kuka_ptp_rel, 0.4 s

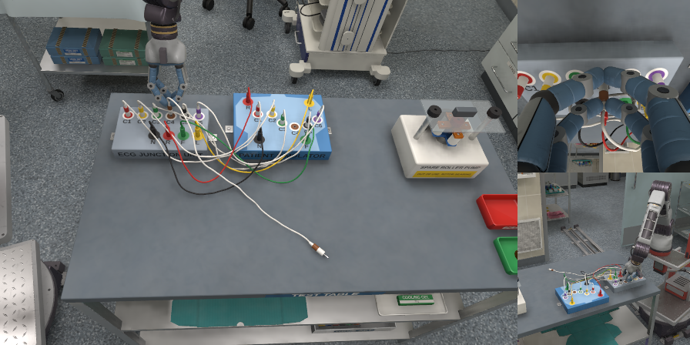R joints -21 35 101 -20 60 51, 778 109 85, -12 -36 -93, 95 -31 0, 0, tips 18 -5 146, 18 6 146, -18 8 147, -18 -8 147. Torso joints 418. Base. Camera 705 -570 767, 25 49 -84, 93 -35 8

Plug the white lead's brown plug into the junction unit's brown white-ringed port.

PTP_REL {A1 0.00, A2 0.32, A3 0.07, A4 -0.08, A5 -0.36, A6 0.15}
